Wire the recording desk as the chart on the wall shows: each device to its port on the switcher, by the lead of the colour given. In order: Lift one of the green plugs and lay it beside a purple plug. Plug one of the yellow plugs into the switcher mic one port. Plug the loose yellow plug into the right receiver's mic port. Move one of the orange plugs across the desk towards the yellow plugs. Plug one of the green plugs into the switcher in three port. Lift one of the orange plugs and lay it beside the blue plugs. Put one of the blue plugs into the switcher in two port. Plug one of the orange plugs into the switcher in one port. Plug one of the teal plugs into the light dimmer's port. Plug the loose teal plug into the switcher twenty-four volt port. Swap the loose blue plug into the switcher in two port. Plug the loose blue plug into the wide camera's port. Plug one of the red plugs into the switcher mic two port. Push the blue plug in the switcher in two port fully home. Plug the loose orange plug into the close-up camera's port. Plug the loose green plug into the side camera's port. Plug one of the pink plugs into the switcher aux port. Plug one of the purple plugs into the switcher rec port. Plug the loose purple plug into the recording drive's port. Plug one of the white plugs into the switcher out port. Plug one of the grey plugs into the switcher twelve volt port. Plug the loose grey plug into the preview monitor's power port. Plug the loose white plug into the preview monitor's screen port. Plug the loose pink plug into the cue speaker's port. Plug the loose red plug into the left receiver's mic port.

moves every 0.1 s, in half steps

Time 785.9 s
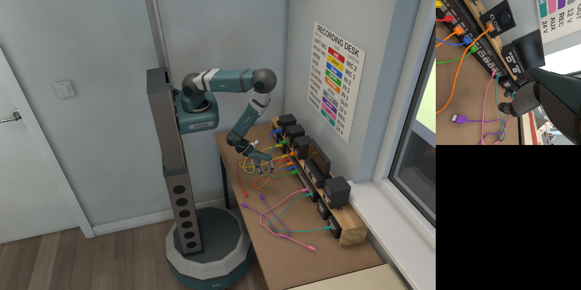C537 R533770539516589458598480493008t515531624i515563626m506544574e530648542

B509500500
B524500501
B539500504
B550500506
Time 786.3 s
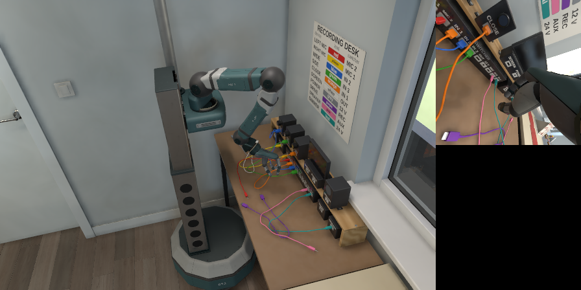C537 R544770542516589458598480494008t515531624i515563626m506544574e539648543

B554501506
B550501505
B541500503
B527500500
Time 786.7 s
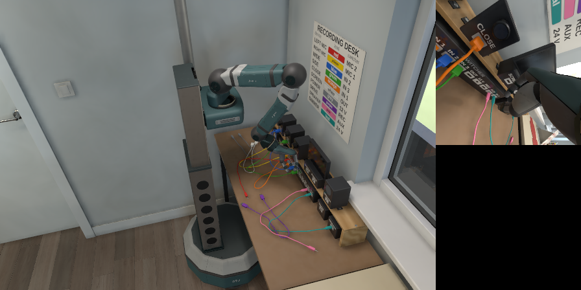C537 R564771546516589458598480495008t515531624i515563626m506544574e560648548

hold
R496498499
hold
hold
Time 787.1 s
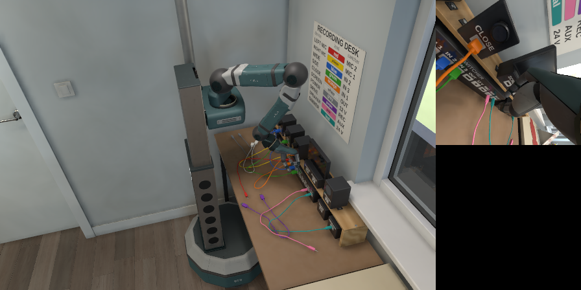C537 R565770547516589458598480495008t515531624i515563626m506544574e562648549

hold
hold
hold
hold
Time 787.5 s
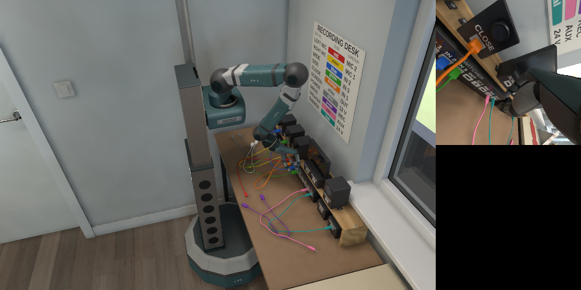C537 R565770546516589458598480495008t515531624i515563626m506544574e562648549

hold
R497502495505508495500
R492504490512516490500
R490506488517522485500
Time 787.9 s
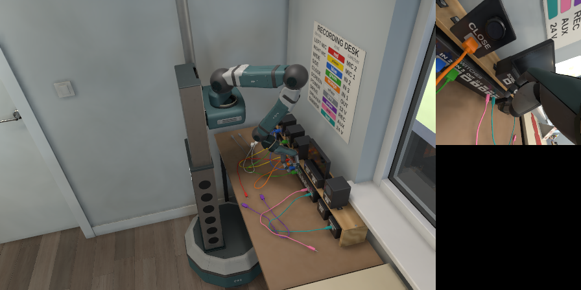C537 R564771545517591462596476486008t515531624i515563626m506544574e562649547

R488506487520526484500
R489506485520526484500
R487508485518526483500
R489508485518526481500
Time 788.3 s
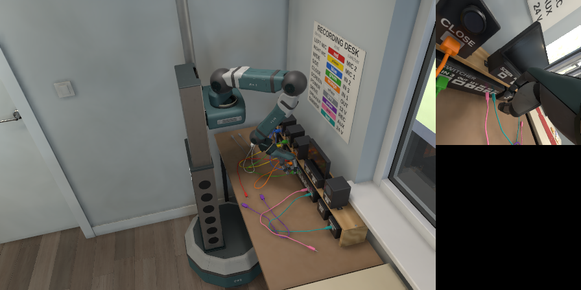C537 R562773543522593471588468464008t515531624i515563626m506544574e560654543

R486508487518524481500
R488506487518524483500
R489508485518524481500
R491508486518524481500
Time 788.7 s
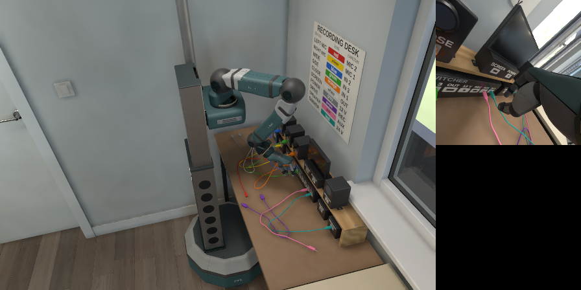C537 R560774541530593479575463445008t515531624i515563626m506544574e558659538

R493508486518522481500
R495508487519522480500
R494510489519522480500
R499508487519522480500
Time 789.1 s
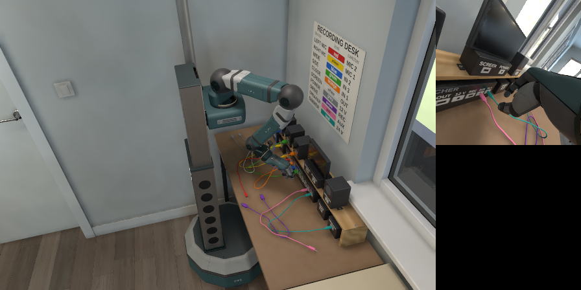C537 R559776538541590487559463429008t515531624i515563626m506544574e556664534

R501508488519520478500
R503510488519520478500
R504510489519518478500
R506510491519518478500
